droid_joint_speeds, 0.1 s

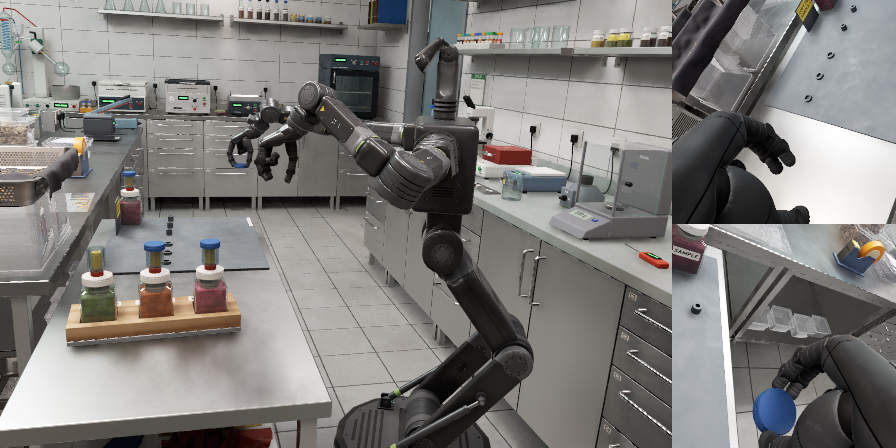R joints 86 34 -69 58 -124 72 -143, 686 -304 212, 1 1 -100, 97 -23 0, 36, tips 15 20 124, 24 72 125, 6 71 125, -10 43 56, -22 42 51. L joints 79 79 -48 118 87 -84 24, 404 341 303, 0 0 -100, -97 24 0, 37, tips 15 -21 125, 24 -73 125, 7 -73 125, -10 -40 66, -21 -39 59. Torso joints 336. Base. Camera 86 1770 585, 11 -96 -26, -99 -13 5

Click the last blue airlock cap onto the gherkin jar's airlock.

[0.05, -0.01, 0.01, -0.03, 0.02, 0.03, -0.04, 0.78, 0.000, 0.000, 0.000, 0.000, 0.000, 0.000, 0.000, 0.000, 0.000, 0.000, 0.000, 0.000, 0.000, 0.000, 0.000, 0.00, 0.00, 0.00, 0.00, 0.00, 0.00, 0.00, 0.61, 0.000, 0.000, 0.000, 0.000, 0.000, 0.000, 0.000, 0.000, 0.000, 0.000, 0.000, 0.000, 0.000, 0.000, 0.000, 0.000, 0.000, 0.000, 0.00]
